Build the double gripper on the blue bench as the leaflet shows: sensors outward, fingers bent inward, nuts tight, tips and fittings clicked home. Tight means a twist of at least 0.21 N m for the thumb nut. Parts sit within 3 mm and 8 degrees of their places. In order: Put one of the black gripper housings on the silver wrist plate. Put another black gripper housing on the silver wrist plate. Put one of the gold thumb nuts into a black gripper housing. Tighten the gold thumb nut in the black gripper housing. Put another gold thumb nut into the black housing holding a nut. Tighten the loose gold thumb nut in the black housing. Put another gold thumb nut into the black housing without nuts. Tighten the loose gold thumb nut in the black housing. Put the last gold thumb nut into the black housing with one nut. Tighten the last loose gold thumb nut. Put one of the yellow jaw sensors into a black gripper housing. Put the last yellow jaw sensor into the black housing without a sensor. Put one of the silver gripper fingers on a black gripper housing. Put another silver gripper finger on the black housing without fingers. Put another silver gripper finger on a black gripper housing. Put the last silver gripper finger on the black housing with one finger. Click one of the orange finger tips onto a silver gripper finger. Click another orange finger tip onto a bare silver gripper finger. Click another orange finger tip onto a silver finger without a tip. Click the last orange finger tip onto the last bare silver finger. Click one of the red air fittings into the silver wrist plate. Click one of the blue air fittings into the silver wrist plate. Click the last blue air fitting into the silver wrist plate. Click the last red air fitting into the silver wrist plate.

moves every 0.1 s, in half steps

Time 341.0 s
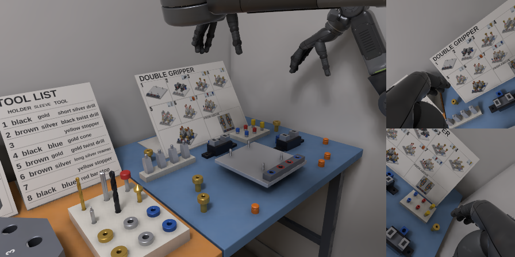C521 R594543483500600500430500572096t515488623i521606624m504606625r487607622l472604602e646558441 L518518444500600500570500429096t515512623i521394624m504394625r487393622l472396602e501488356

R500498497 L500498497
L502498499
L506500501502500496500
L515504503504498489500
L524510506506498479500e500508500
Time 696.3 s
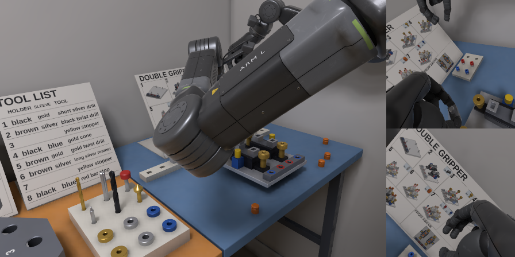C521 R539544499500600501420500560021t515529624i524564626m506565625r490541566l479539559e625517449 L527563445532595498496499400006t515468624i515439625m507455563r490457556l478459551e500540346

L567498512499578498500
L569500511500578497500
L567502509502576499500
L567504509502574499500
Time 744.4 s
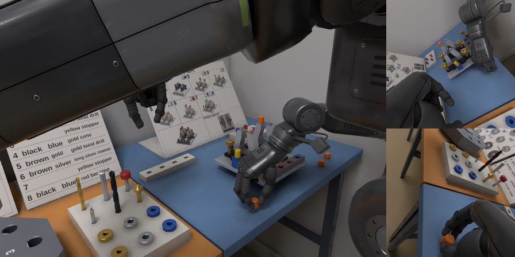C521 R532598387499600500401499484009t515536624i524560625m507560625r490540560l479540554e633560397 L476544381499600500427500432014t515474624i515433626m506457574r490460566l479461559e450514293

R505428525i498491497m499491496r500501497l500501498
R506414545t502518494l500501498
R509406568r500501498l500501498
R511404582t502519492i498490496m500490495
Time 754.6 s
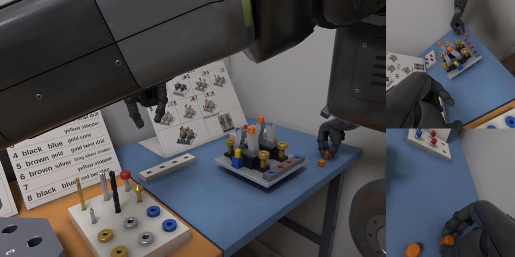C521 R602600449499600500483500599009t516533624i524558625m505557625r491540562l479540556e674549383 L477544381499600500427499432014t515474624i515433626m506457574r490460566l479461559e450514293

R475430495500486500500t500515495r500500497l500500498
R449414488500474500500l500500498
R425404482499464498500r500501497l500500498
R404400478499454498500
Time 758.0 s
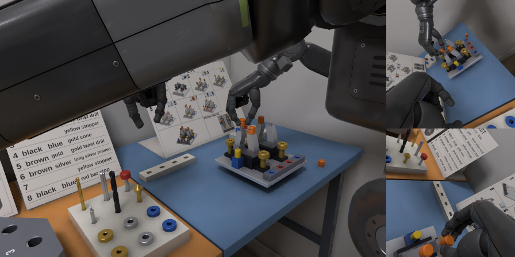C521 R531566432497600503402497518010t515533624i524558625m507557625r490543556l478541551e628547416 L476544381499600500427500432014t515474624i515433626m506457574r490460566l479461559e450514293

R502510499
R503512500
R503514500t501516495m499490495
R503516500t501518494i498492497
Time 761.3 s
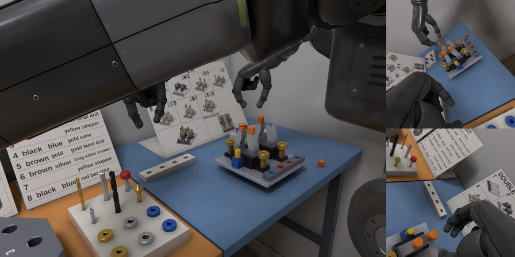C521 R539553433498600503404497529026t515526624i524567625m506567625r490540566l478539559e632543419 L476544381500600500427500432014t515474624i515433626m506457574r490460566l479461559e450514293

R617536509497546500500
R617558509497546497500
R611572509497544497500
R607582510499544498500
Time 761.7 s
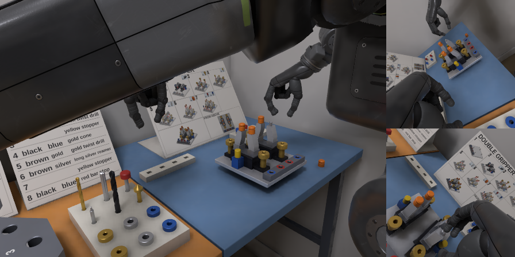C521 R559561435499600502416498554026t515526624i524567625m506567625r490540566l478539559e653546409 L477544381500600500427500432014t515474624i515433626m506457574r490460566l479461559e450514293

R601586509499542498500
R599590509499540498500
R594592507499538498500
R589592507499536498500
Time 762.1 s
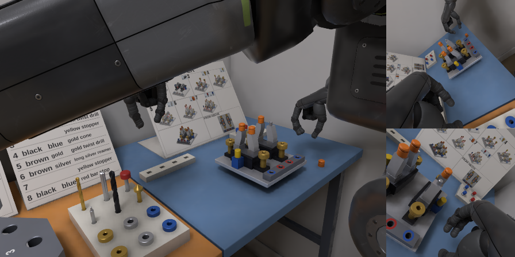C521 R581580437500600501436499577026t515526624i524567625m506567625r490540566l478539559e671545395 L476544381500600500427500432014t515474624i515433626m506457574r490460566l479461559e450514293

R575584505499530498500
R554568505500522500500
R531550503500512500500
R513534503
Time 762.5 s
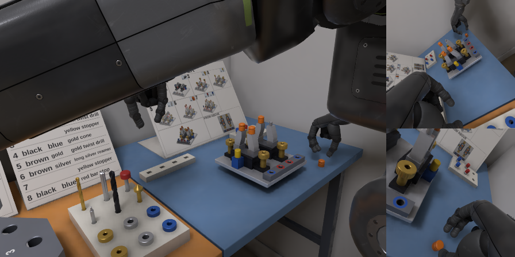C521 R592594438500600500450500586026t515526624i524567625m506567625r490540566l478539559e678545385 L477544381499600500427500432014t515474624i515433626m506457574r490460566l479461559e450514293

R501520502
R500510500
hold
hold
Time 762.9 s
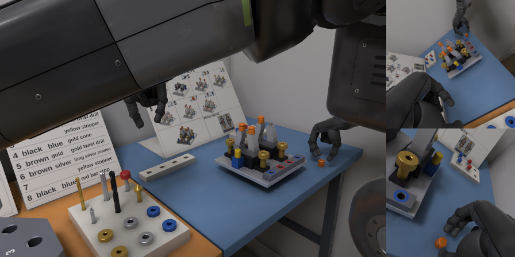C521 R593597438500600500450500587026t515526624i524567625m506567625r490540566l478539559e677546384 L477544381499600500427499432014t515474624i515433626m506457574r490460566l479461559e450514293

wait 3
R498498501
R497500503
hold
R498500501
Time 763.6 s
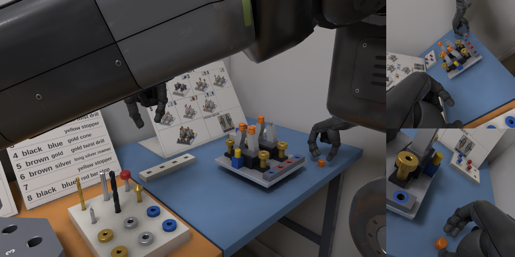C521 R592597438500600500450500587026t515526624i524567625m506567625r490540566l478539559e677546384 L477544381499600500427499432014t515474624i515433626m506457574r490460566l479461559e450514293

R500498500
hold
hold
R503508500500502500500
R503516500
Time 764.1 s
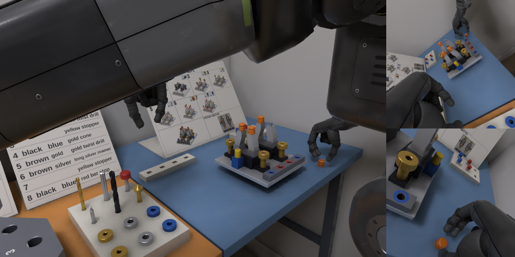C521 R593598438500600500450500587026t515526624i524567625m506567625r490540566l478539559e677546384 L477544381499600500427499432014t515474624i515433626m506457574r490460566l479461559e450514293

R502524499
R500522500
R500520500
R498514501
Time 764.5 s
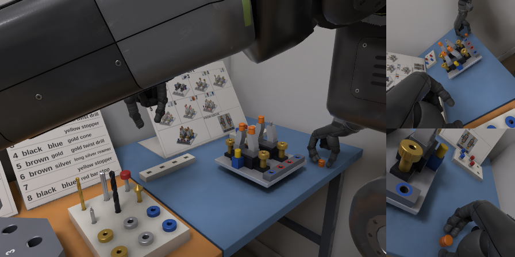C521 R593602438500600500451500587026t515526624i524567625m506567625r490540566l478539559e676547382 L477544381499600500427499432014t515474624i515433626m506457574r490460566l479461559e450514293

hold
R501502502
hold
Rt500504500i500497500m500495500
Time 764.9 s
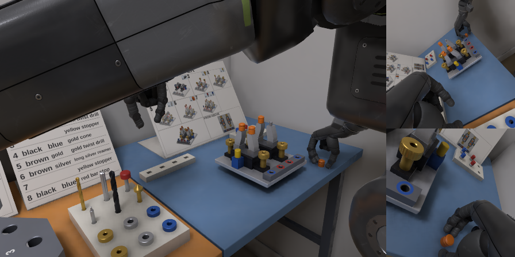C521 R593603438500600500451500587026t515526624i524567625m506567625r490540566l478539559e676548382 L476544381499600500427499432014t515474624i515433626m506457574r490460566l479461559e450514293

hold
Rt500504500i500497500m500495500
Rt500504500i500496500m500495500
Rm500495500
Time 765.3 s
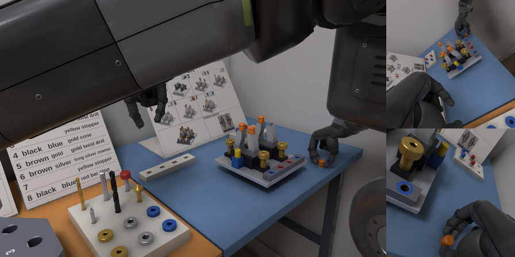C521 R593603438500600500451500587015t515531624i524562625m506560625r490540566l478539559e676548382 L477544381499600500427499432014t515474624i515433626m506457574r490460566l479461559e450514293

Rt500503500i500496500m500495500
Rt500499500i500496500m500500499
Ri500496500m500500499
Rt500501499i500501500m500499499
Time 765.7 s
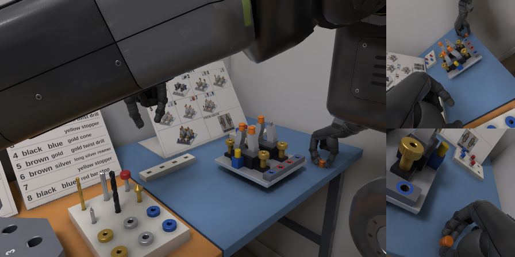C521 R593603438500600500451500587014t515530624i524559625m506559625r490540566l478539559e676548382 L477544381499600500427499432014t515474624i515433626m506457574r490460566l479461559e450514293

R500500500t501511497i499498499m500494498r500500499l501500499
Rt501518495i499495498m500491497r500500497l501500497
Ri499493497
Rm499492497r500500497l501500497
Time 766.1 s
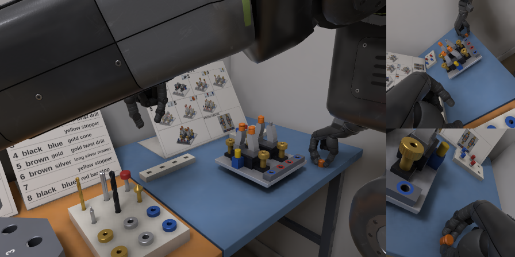C521 R593603438500600500451500587010t516534624i524560625m507558625r490540563l479539557e676548382 L477544381499600500427499432014t515474624i515433626m506457574r490460566l479461559e450514293

R500496500t501515495i498492497m499491496r500500497
R500484500l500500498
R498468501t501516495r500500497l500500498
R497446503l500500498
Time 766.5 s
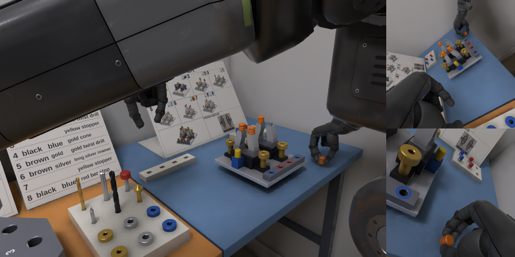C521 R592599438500600500451500587010t516534624i523559625m506557625r490540560l479540554e676547383 L477544381499600500427499432014t515474624i515433626m506457574r490460566l479461559e450514293

R488430505r500501497l500501498
R467410514500494500500
R445402528500488500500
R423406545500480500500t501517494r499501499l500501499
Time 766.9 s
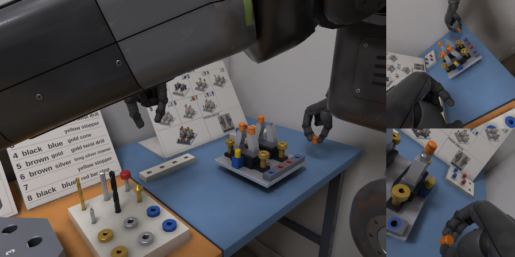C521 R585582441500600501446499584010t516534624i523559625m506557625r490541558l479541552e673546391 L477544381499600500427499432014t515474624i515433626m506457574r490460566l479461559e450514293

R408420558497472500500
R402430558497460500500
R406438547500450500500m499491496r500501499l500501499
R424446511501438502500t501519493i499491497m499490495
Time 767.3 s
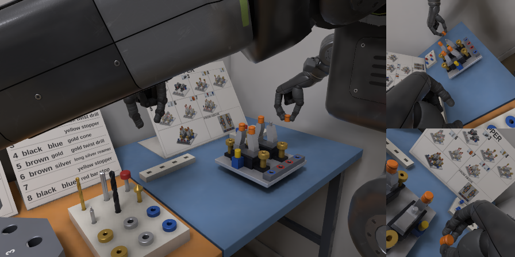C521 R569570451501600499428501570010t516534624i523559625m506557625r490542557l478542552e656545408 L476544381499600500427499432014t515474624i515433626m506457574r490460566l479461559e450514293

R441454482500428503500t501520493i499490497m499489495r500501499
R457464455500422503500r500501499
R468472446500420503500
R472482451498424501500
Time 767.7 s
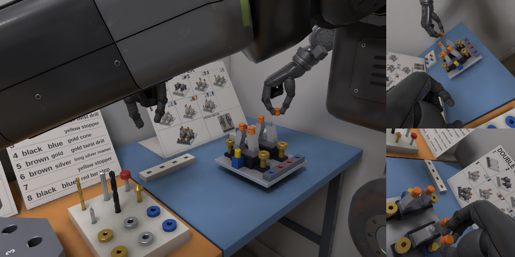C521 R559563444500600500404500527009t516534624i524559625m505556625r490543556l478542551e651540416 L476544381499600500427499432014t515474624i515433626m506457574r490460566l479461559e450514293

R472486463498430501500
R478496479498444501500
R484506490498458501500
R492514496498478501500
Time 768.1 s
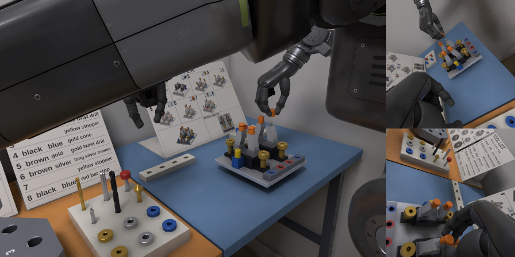C521 R553562439500600499401500484009t516534624i524559625m505556625r490543556l478542551e646538421 L476544381499600500427499432014t515474624i515433626m506457574r490460566l479461559e450514293

R497518497t500513496i498494498m501493496
R502514499
hold
hold
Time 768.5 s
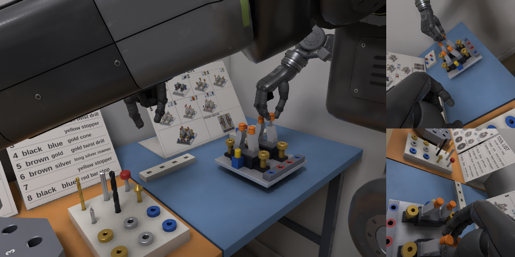C521 R553564439500600499401500483010t515533624i523559625m506557625r490543556l478542551e645539420 L476544381499600500427499432014t515474624i515433626m506457574r490460566l479461559e450514293

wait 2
Rt500515495m499492496
R504498499
Rt500516495i499493498m499491496
Rm500491496
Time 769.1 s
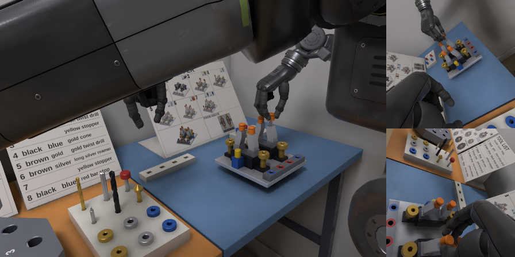C521 R553564439500600499401500483010t515533624i523559625m506557625r490543556l478542551e645539420 L476544381499600500427499432014t515474624i515433626m506457574r490460566l479461559e450514293

Rt501516494i499492497
hold
hold
R502498499503500503500
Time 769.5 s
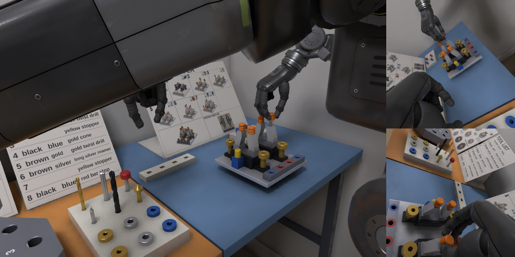C521 R553564439500600499401500483009t515533624i524559625m506557625r490543556l478542551e645539420 L476544381499600500427499432014t515474624i515433626m506457574r490460566l479461559e450514293

R503500497504500507500
R504504499505500509500
R504508499
R502510499
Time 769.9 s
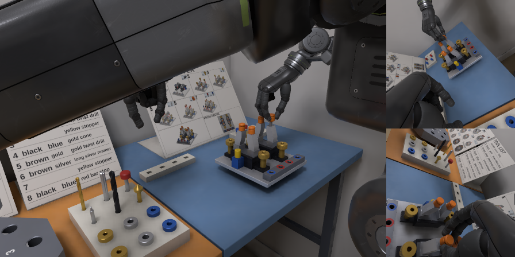C521 R553565439496600501401496483009t515534624i524559625m506557625r490543556l478542551e648540419 L476544381499600500427500432014t515474624i515433626m506457574r490460566l479461559e450514293

R500510500
R500512500
R502512499
R503514497t501517494m499490495
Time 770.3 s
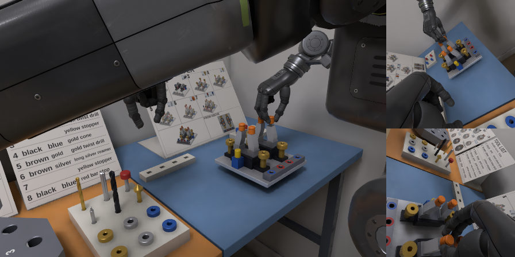C521 R553567439495600502401496483009t515533624i524559625m506557625r490543556l478542551e648540418 L476544381499600500427500432014t515474624i515433626m506457574r490460566l479461559e450514293

R503516497t502519493i498492497m499489494
R504518499t502520493i498491497
R503520500
R503520500
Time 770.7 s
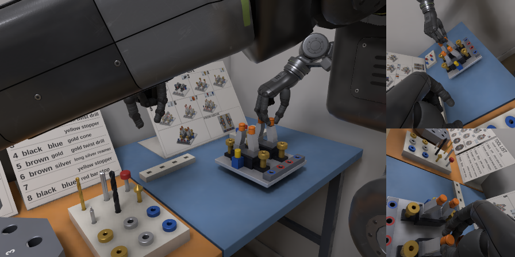C521 R553569439495600502402495483009t515534624i523559625m506557624r490543556l478542551e648541417 L476544381499600500427500432014t515474624i515433626m506457574r490460566l479461559e450514293

hold
hold
R504506499
R504502499t501515495i499493497m500492496
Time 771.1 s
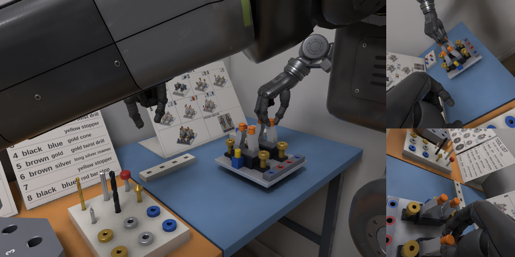C521 R553569439495600502402495483009t515534624i523559625m506557624r490543556l478542551e648541417 L476544381499600500427500432014t515474624i515433626m506457574r490460566l479461559e450514293

Rt500505499i500498499m500497499
Rt500499500i500501500m500501500
Rt500499500
Rt500498500i500502500m500502500
Rt500498500i500502500m500502500
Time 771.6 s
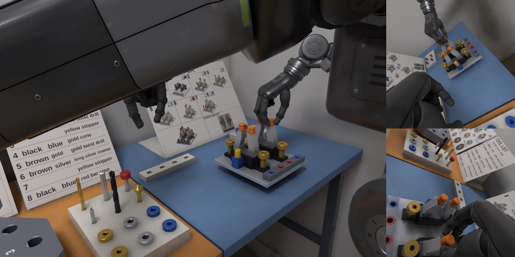C521 R553569439495600502402496483013t515531624i524561625m506559624r490543556l478542551e648541417 L476544381499600500427500432014t515474624i515433626m506457574r490460566l479461559e450514293

Rt500497500i500503500m500503500
Rt500499500
Ri500501500m500501500
Rm500502500r500499501l500499501
Ri500501500m500503500r500499502l501498504
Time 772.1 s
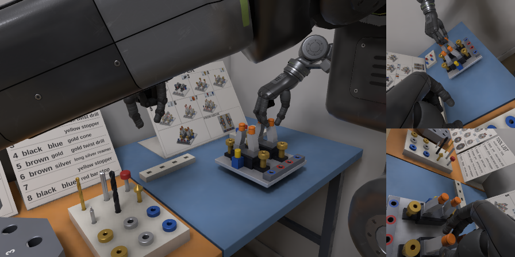C521 R553570439496600502401496483018t515530624i524563625m506562624r490543556l478542551e648541417 L476544381499600500427499432014t515474624i515433626m506457574r490460566l479461559e450514293

Rt500499500r500498506l500499503
Rm501502501r500499504l501498505
Rl500500503
R500488500i500501500r500498503l500500503
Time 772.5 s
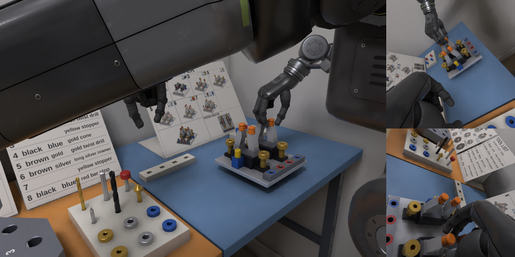C521 R553570439496600502401496483021t515529624i524564625m506565625r490541561l478540556e648541417 L476544381499600500427499432014t515474624i515433626m506457574r490460566l479461559e450514293

R502468499r500498503l500500502
R501448504500502500500r500499503
R502434514500508500500l501500501
R498436538500520500500r500501501l501500501
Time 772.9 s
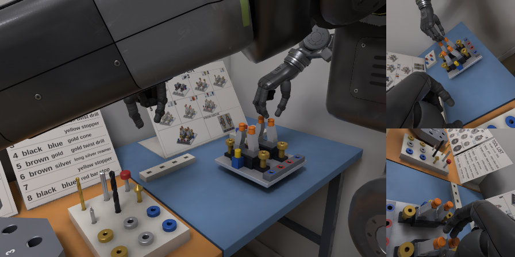C521 R553562440496600502401496485021t515529624i524565625m507565625r490539564l478540558e647538420 L476544381499600500427499432014t515474624i515433626m506457574r490460566l479461559e450514293

R495450569499536498500r500501501
R491474599499550498500r500501501l500499501
R491500617499560498500
R491522624499564498500r500500501
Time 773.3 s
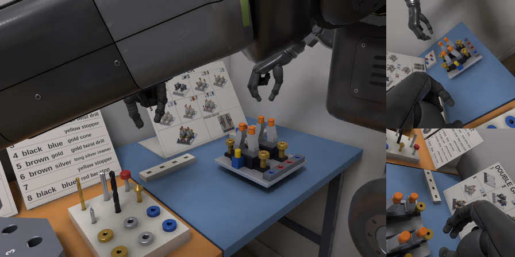C521 R551556457497600502401497515021t515529624i524565625m507565625r490540565l479539560e642535424 L476544381499600500427499432014t515474624i515433626m506457574r490460566l479461559e450514293

R491538624499564498500
R490548620499564498500
R491556617500562500500
R491564611502560499500
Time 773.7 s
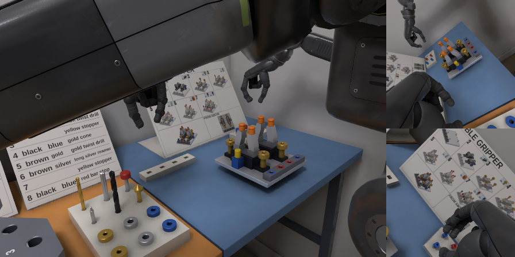C521 R549564481499600500417499555021t515529624i524565625m507565625r490540566l478539560e632535426 L476544381499600500427499432014t515474624i515433626m506457574r490460566l479461559e450514293

R493572607502556499500
R494578599502552499500
R495582588500546500500
R495578566502536499500
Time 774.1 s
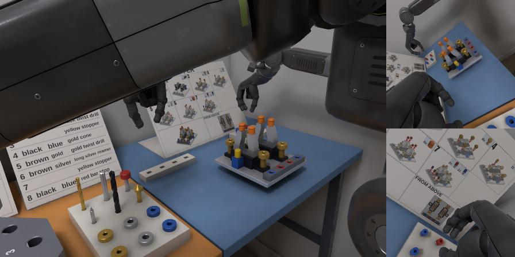C521 R547579501499600499441501581021t515529624i524565625m507565625r490540566l478539560e618534427 L476544381499600500427499432014t515474624i515433626m506457574r490460566l479461559e450514293

R498568541503522500500
R500554518503512500500
R502538506
R504522502
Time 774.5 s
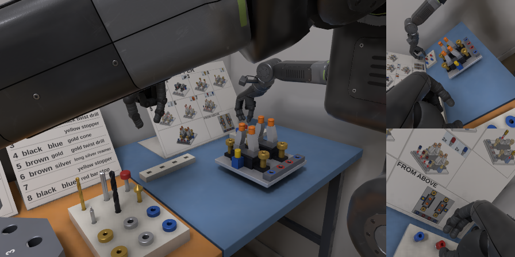C521 R547591507499600499450500587021t515529624i524565625m507565625r490540566l478539560e609533426 L476544381499600500427500432014t515474624i515433626m506457574r490460566l479461559e450514293

hold
hold
hold
R504506499502500499500
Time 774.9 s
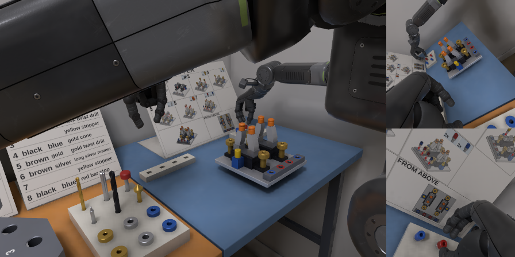C521 R547592507499600500450500587021t515529624i524565625m507565625r490540566l478539560e609533426 L476544381499600500427499432014t515474624i515433626m506457574r490460566l479461559e450514293

R506514501
R506522501
R504520499
R504516499
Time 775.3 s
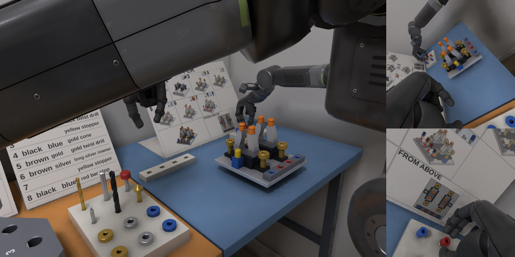C521 R547596507500600500450500587021t515529624i524565625m507565625r490540566l478539560e607533426 L476544381499600500427499432014t515474624i515433626m506457574r490460566l479461559e450514293

R502512499
hold
R502500499
hold
Rt500504501i500497501m500495500
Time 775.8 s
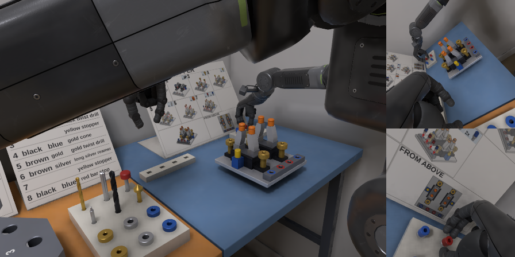C521 R547597507500600500450500587021t515529624i524565625m507565625r490540566l478539560e606533425 L476544381500600500427500432014t515474624i515433626m506457574r490460566l479461559e450514293

hold
Rt500504500i500496500m500495500
Rt500506500i500494500m500494500
Rt500506500i500494500m500495500
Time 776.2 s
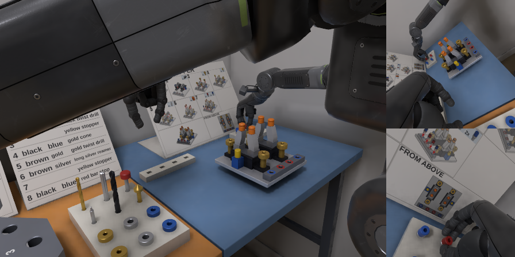C521 R547598507500600500450500587010t515534625i524559626m507558626r490540566l478539560e606533425 L476544381499600500427500432014t515474624i515433626m506457574r490460566l479461559e450514293

Rt500501500i500494500m500499500
Rt500500499i500493499
Rt501510497i499496499m499494498r500500499
Rt502518495i498495498m499491497r500500497l501500497
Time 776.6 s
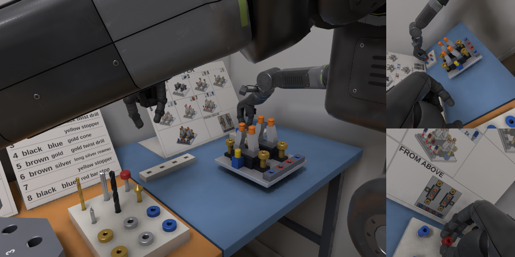C521 R547597508500600500450500587007t515534625i524556626m506557626r490540566l478539560e606533425 L476544381499600500427499432014t515474624i515433626m506457574r490460566l479461559e450514293

Rt502518495m499492497
Ri498493497r500500497
R502496499t501515495m500492496r500500497l501501497
R502476499r500500497
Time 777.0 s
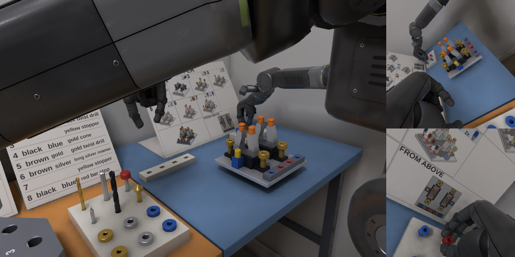C521 R547597507500600500450500587006t515536625i524557626m506557626r490540561l479540555e606533425 L476544381499600500427500432014t515474624i515433626m506457574r490460566l479461559e450514293

R503450497500498500500r500500497l500500498
R504422486500492500500r500500497l500500498
R506408469500484500500
R505400441500470500500t501516495r500501498l500501498
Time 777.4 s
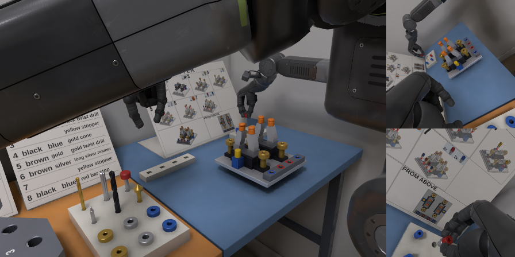C521 R548583504500600501444500583006t515536625i524557626m507557626r491540558l479540553e614534426 L476544381500600500427500432014t515474624i515433626m506457574r490460566l479461559e450514293

R509396417500456500500t501517494i498491497m499491496
R510404396498444501500t501519493i498490496m499490495
R509414386497440500500t501520493r499501499l500501499e574498501
R510426377497434500500
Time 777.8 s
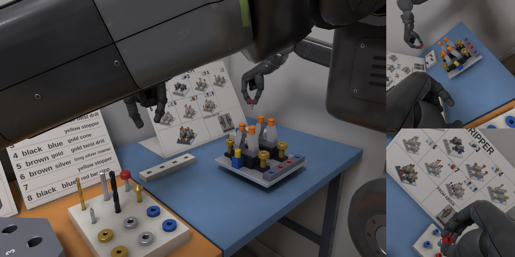C521 R549565484500600501418499558005t515536625i524556626m506557626r490541557l478541552e629536426 L476544381499600500427500432014t515474624i515433626m506457574r490460566l479461559e450514293

R512436373497432500500r500501499l500501499
R511444369497428500500
R510452365497426500500m500489495r500502499
R510466362497426500500
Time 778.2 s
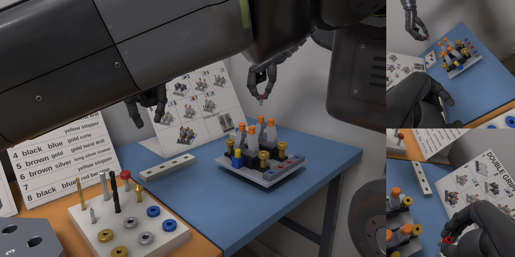C521 R551555458500600501401500514005t515536625i524556625m507557626r490542556l478542551e639535425 L476544381500600500427499432014t515474624i515433626m506457574r490460566l479461559e450514293

R512476358497424500500
R511494360497424500500
R511512360497424500500
R509540367497428500500
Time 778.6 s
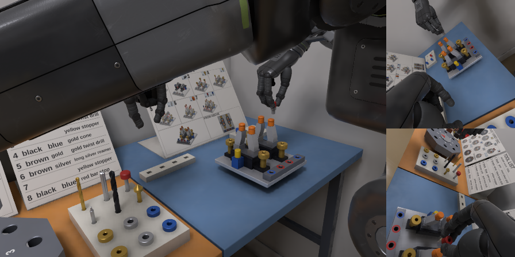C521 R553555431500600501407501464006t515536625i524556625m507557626r490543556l478542551e642536423 L476544381499600500427500432014t515474624i515433626m506457574r490460566l479461559e450514293

R508564381497436500500
R507590408497450500500t503520492
R506604435498466501500t503518494i498492497m498490495
R505596465498482501500t502515495i498494498m498492496
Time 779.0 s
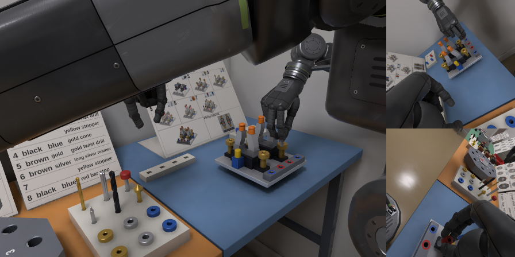C521 R554573415500600501422501438006t515536625i524556626m506557626r490543556l478542551e643543418 L476544381499600500427500432014t515474624i515433626m506457574r490460566l479461559e450514293

R504578483
R502552496i498492497m500492496
R502532499500498500500i498492497
hold
